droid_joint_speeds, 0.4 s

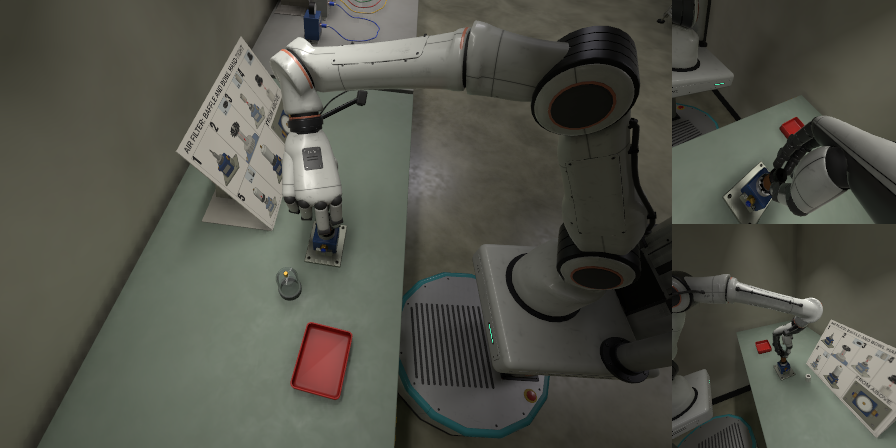R joints 21 29 80 -8 115 -165, 577 -88 133, -1 1 -100, -21 98 1, 21, tips 21 45 177, 34 86 178, 9 87 178, -14 60 81, -31 59 74. Torso joints 486. Base. Camera 543 300 722, 2 -53 -85, -100 -5 1

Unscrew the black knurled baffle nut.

[0.09, -0.25, 0.37, 0.52, -0.64, 0.78, 0.75, -0.001, -0.015, 0.000, 0.000, 0.018, 0.000, 0.000, 0.016, 0.000, 0.000, -0.008, 0.010, 0.002, -0.005, 0.014, 0.000, 0.000, 0.000, 0.000]
